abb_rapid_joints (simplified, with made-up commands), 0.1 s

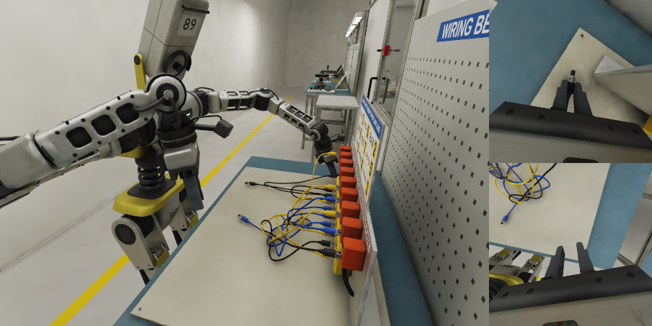R joints 100 88 -71 125 104 -102 14, 328 -348 262, 18 7 -98, 42 -91 1, 24. L joints 91 46 -115 70 -102 51 -127, 608 374 41, 40 15 -91, 34 -94 0, 13. Torso joints 442. Base. Camera 553 -764 530, -27 88 -38, 95 30 0
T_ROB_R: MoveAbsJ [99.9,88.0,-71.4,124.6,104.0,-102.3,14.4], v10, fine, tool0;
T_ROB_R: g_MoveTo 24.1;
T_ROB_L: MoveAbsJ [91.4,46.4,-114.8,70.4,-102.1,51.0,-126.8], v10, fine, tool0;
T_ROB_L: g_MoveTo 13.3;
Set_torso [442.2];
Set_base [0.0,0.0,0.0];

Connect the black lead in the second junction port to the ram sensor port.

T_ROB_R: MoveAbsJ [99.9,87.9,-71.4,124.6,104.0,-102.3,14.4], v10, fine, tool0;
T_ROB_L: MoveAbsJ [98.6,52.8,-114.5,82.8,-104.1,57.9,-123.0], v500, fine, tool0;
T_ROB_L: g_MoveTo 0.2;
Set_base [-0.1,0.0,0.0];
